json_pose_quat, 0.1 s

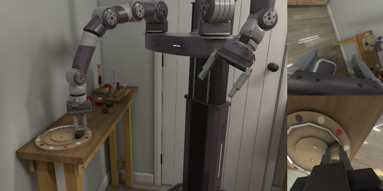R 535 -95 34, 2 1 -100, -96 28 -1, 24. L 271 375 283, 55 -21 -81, 20 -91 37, 94. Base. Camera 845 806 463, -55 -78 -30, -81 58 -1
{"right": {"position": [0.535, -0.095, 0.034], "rotation": [0.009, -0.601, 0.799, -0.002], "gripper": 0.024}, "left": {"position": [0.271, 0.375, 0.283], "rotation": [0.153, 0.939, 0.151, 0.267], "gripper": 0.094}, "base": [0.000, 0.000, 0.000]}

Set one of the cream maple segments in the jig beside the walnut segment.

{"right": {"position": [0.535, -0.095, 0.033], "gripper": 0.000}, "left": {"rotation": [0.153, 0.939, 0.151, 0.268]}}
